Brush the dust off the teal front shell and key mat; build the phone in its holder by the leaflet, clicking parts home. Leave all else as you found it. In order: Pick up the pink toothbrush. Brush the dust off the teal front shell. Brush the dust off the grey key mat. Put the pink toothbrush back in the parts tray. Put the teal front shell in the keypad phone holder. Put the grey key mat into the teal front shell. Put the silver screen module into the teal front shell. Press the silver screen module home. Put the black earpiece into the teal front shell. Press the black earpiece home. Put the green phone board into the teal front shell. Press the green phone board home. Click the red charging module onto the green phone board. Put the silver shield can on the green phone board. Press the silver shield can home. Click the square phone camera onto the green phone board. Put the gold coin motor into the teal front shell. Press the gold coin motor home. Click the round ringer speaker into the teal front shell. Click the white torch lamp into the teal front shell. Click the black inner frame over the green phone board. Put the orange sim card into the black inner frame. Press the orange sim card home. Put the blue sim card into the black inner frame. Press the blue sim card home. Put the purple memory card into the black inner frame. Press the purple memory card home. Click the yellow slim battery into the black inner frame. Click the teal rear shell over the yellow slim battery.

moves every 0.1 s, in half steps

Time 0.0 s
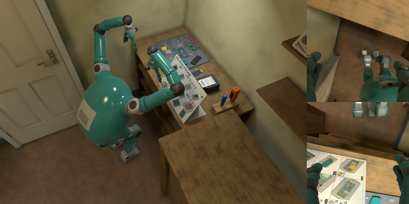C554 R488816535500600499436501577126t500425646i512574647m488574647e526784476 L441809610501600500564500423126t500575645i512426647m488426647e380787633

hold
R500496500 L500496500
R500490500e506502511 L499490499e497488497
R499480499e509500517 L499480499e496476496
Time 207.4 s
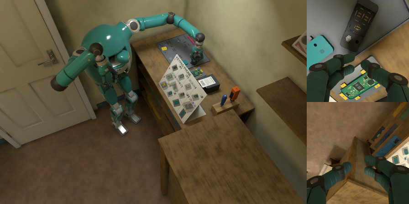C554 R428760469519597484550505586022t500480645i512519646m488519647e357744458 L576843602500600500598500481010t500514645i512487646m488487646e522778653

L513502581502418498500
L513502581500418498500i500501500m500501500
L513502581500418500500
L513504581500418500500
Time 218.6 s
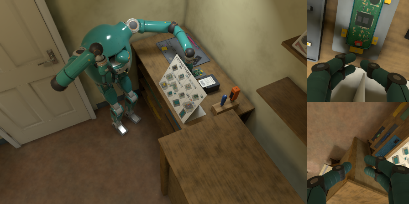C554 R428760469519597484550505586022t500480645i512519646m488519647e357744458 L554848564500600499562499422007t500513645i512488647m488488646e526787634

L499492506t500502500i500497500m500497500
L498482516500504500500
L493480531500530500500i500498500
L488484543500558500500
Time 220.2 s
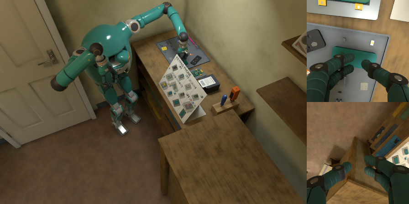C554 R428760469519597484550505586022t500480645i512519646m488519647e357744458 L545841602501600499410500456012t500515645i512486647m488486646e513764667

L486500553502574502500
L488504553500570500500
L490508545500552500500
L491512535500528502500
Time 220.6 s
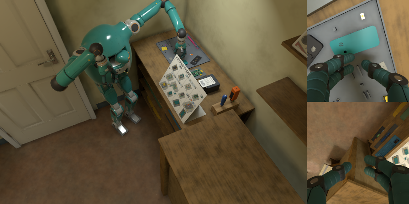C554 R428760469519597484550505586022t500480645i512519646m488519647e357744458 L542842612501600500400501504012t500515645i512486647m488486646e508754672

L495514521500512502500
L499514510
L499510504
hold
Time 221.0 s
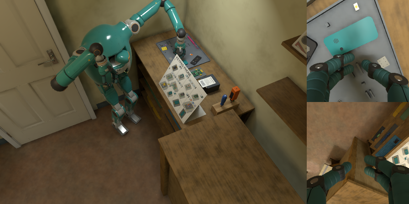C554 R428760469519597484550505586022t500480645i512519646m488519647e357744458 L541845616500600499400500509012t500515645i512486647m488486646e507753672

hold
hold
B503498505
B513493519
B527486537
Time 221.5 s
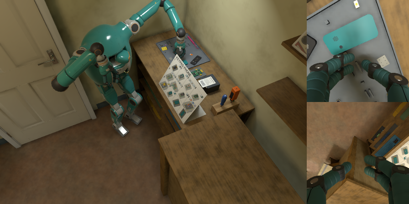C554 R431760469520597484548505588022t500480645i512519646m488519647e361744455 L541845617500600499400500507012t500515645i512486647m488486646e505753673

B537481550
B541479555
B538480552
B529485540
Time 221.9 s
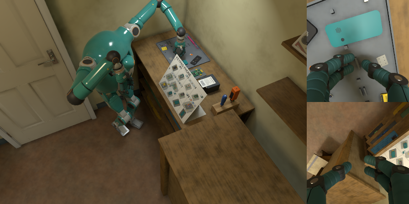C554 R456761455522597488534504594022t500480645i512519646m488519647e388744433 L542845620500600500400500491012t500515645i512486647m488486646e497753670

B515492522
B506496511
B509492516
B520484531
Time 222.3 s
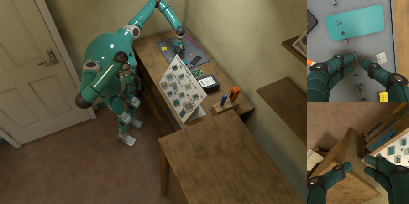C554 R464759455523597488528505596022t500480645i512519646m488519647e399744426 L540845623500600499401500485012t500515645i512486647m488486646e493753669

B530477544
B534473550
B533474549
B527479540
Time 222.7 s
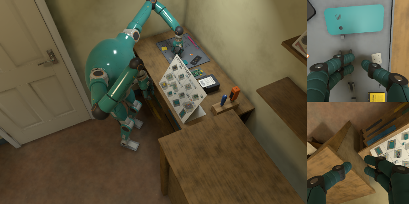C554 R487761445524597492514504599022t500480645i512519646m488519647e425744410 L537845624500600500404500471012t500515645i512486647m488486646e484753664

B517487526
B507494512
B504495509
B508489517
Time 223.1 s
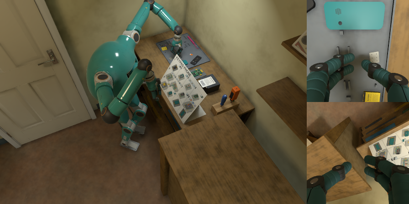C554 R495760444524597493509505600022t500480645i512519646m488519647e436744404 L536845625500600499406500466012t500515645i512486647m488486646e480753662

B514480530
B520474539
B523471543
B523471543
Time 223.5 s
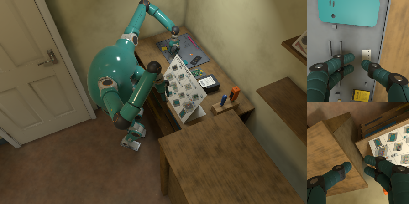C554 R509760440525597496498505600022t500480645i512519646m488519647e454744395 L530845624500600500410500456012t500515645i512486647m488486646e470753655

B520474539
B515480531
B509488519
B504496507
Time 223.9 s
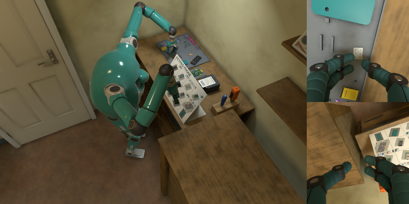C554 R522760438525597499488504599022t500480645i512519646m488519647e471744388 L525845623500600500415500448012t500515645i512486647m488486646e463753649

hold
hold
hold
hold
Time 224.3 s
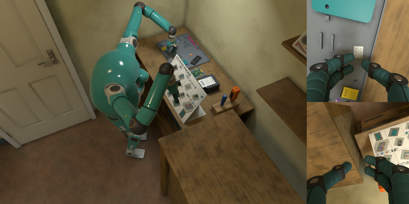C554 R521760439525597498488505599022t500480645i512519646m488519647e472744388 L525845624500600499415500448012t500515645i512486647m488486646e463753649

hold
hold
hold
L500506500
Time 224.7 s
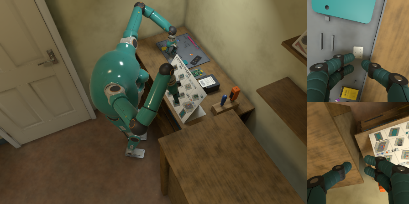C554 R522760439525597498488505599022t500480645i512519646m488519647e472744388 L525845624500600500415500448012t500515645i512486647m488486646e463753649

L501514499
L504518499
L503516500
L500508500
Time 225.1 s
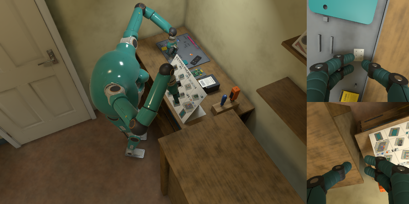C554 R522760439525597498488505599022t500480645i512519646m488519647e472744388 L525848624500600499415500448012t500515645i512486647m488486646e464755649

hold
hold
L500508500
L500514500
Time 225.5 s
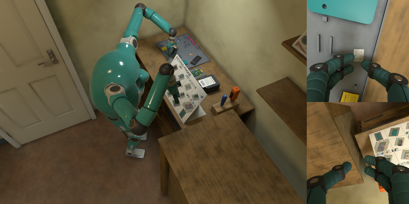C554 R522760439525597498488505599022t500480645i512519646m488519647e472744388 L525849624500600500415500448012t500515645i512486647m488486646e464756649

L500520500501498499500
L500524500
L499526499
L497526500
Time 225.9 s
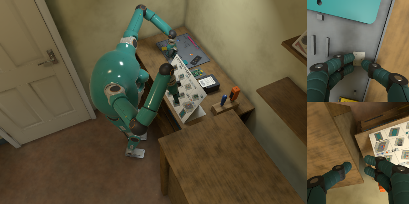C554 R522760439525597498488505599022t500480645i512519646m488519647e472744388 L525854624501600500415501447012t500515645i512486647m488486646e465759650

L499520501
L501512501
L501506501
L500506500
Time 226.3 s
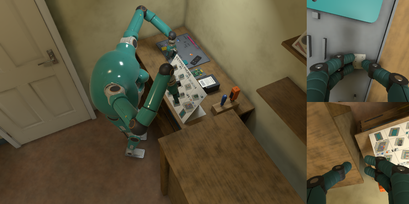C554 R521760439525597498488505599022t500480645i512519646m488519647e472744388 L525857624501600500415501447012t500515645i512487646m488486646e465761650

Li500499500
Lt500496500i500504500m500504500
hold
hold
L500506500t500495500i500506500m500505500
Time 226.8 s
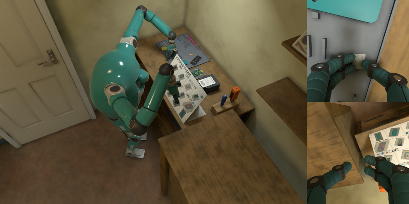C554 R522760439525597498488505599022t500480645i512519646m488519647e472744388 L525857624501600500415501447010t500515646i512487647m488488647e465761650

Lt500494500m500499500
Li500506500m500499500
Lt500499499i500507499
Lt500496498i500504498m500503499
Lt500494497i500505497m500505498
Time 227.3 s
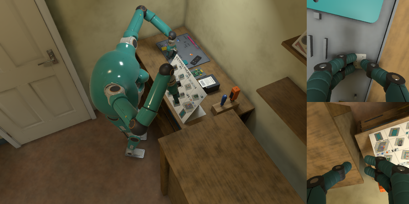C554 R522760439525597498488505599022t500480645i512519646m488519647e472744388 L526856624501600500415501447007t500513646i512490647m488489646e465761650

hold
Lm500504499
hold
L499504499
L499500499
L500492500
L500484500
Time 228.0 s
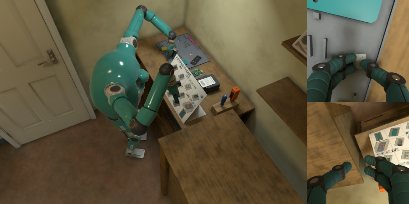C554 R522760439525597498488505599022t500480645i512519646m488519647e472744388 L525855624501600500415501447006t500513646i512489647m488489647e465760650

L500480500
L500480500
L500482500
L500486500
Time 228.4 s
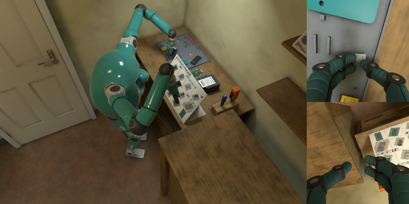C554 R522760439525597498488505599022t500480645i512519646m488519647e472744388 L525851624501600500415501447006t500513646i512489647m488489647e464757649

hold
hold
L500500500
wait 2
L513482487
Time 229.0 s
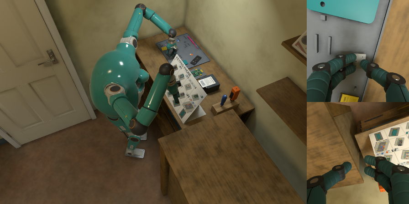C554 R522760439525597498488505599022t500480645i512519646m488519647e472744388 L525850624501600500415501447006t500513646i512489647m488489647e464757649

L530466470
L552472445501502501500
L572486422500504503500
L581496414499504501500
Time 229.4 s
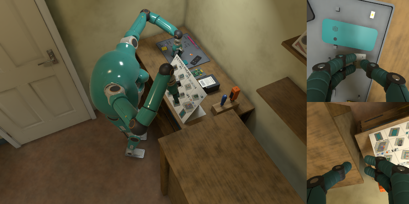C554 R522760439525597498488505599022t500480645i512519646m488519647e472744388 L538845610500600500414500448006t500513646i512489647m488489647e473768649

L583498414500504500500
L582500412501504499500
L582502412500504500500
L581504414500504500500
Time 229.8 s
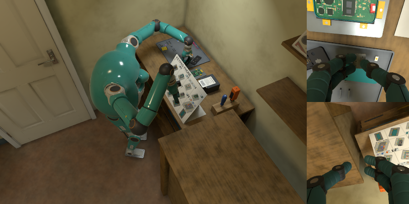C554 R522760439525597498488505599022t500480645i512519646m488519647e472744388 L556845591499600499413499451006t500513646i512489647m488489647e493784637

L579504415501504499500
L569508425501504499500
L558514439
L537522460
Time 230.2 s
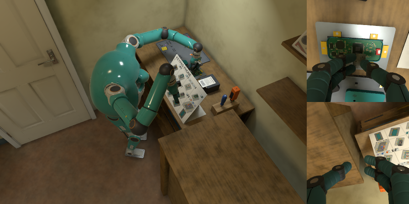C554 R522760439525597498488505599022t500480645i512519646m488519647e472744388 L570847576499600500412499453006t500513646i512489647m488489647e509790621

L520526480
L506518494
hold
hold
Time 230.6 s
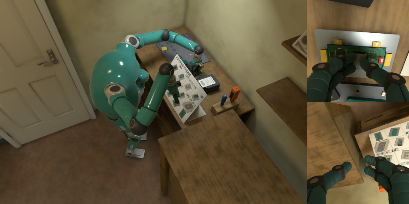C554 R522760439525597498488505599022t500480645i512519646m488519647e472744388 L571850575500600500412500453006t500513646i512489647m488489647e510792618

L500500500
hold
L500502500499500499500i500505499
L499506499t500495499m500503499
L497508500499500499500i500504499
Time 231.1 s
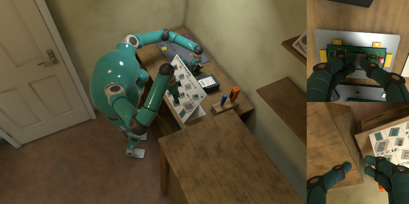C554 R522760439525597498488505599022t500480645i512519646m488519647e472744388 L571851575501600499412500453006t500512646i512489648m488489647e510792618

L500508500
L500506500500500497500t500496498
L500506500
L500506500
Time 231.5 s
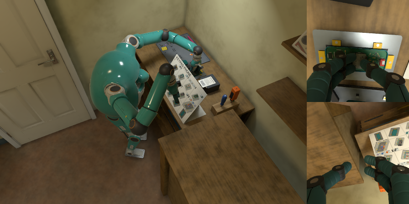C554 R522760439525597498488505599022t500480645i512519646m488519647e472744388 L571852575502600499412501453006t500512646i512489648m488489647e509793619

L500504500
hold
hold
Lt500497499i500502499m500501499
Lt500500499i500500499m500499499
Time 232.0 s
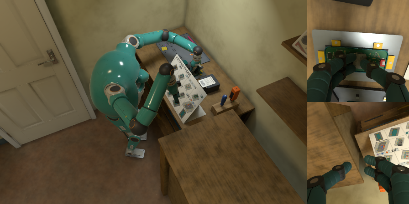C554 R522760439525597498488505599022t500480645i512519646m488519647e472744388 L571853575502600499412501453006t500512646i512489647m488489647e509793619

Lt500502500i500498499m500498500
Li500498499m500498500
Lt500502500i500498500
hold
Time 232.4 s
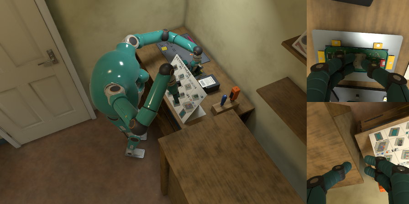C554 R522760439525597498488505599022t500480645i512519646m488519647e472744388 L571853575502600499412501453010t500514646i512487647m488487647e509793619

L499490501
L496480504
L489478517
L480484531
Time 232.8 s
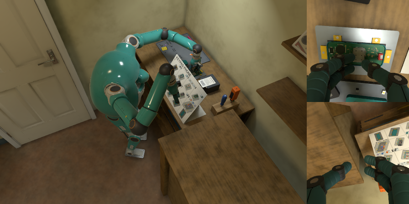C554 R522760439525597498488505599022t500480645i512519646m488519647e472744388 L569849577502600499412501453011t500515646i512487647m488487647e508791621

L482492530
L489496520
L496498510
hold
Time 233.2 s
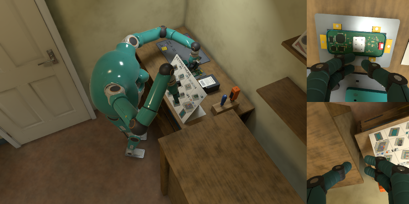C554 R522760439525597498488505599022t500480645i512519646m488519647e472744388 L567848581502600499412501453011t500515646i512487647m488487647e505790625

hold
hold
L504500496503500497500
L510500490506500492500
L517500483510500484500
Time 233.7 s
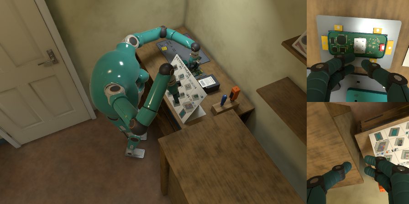C554 R522760439525597498488505599022t500480645i512519646m488519647e472744388 L568848580505600501412505453011t500515646i512487647m488487647e506790624

L521500482511500480500
L521506482511500483500
L518512484510500487500
L513514490506500492500
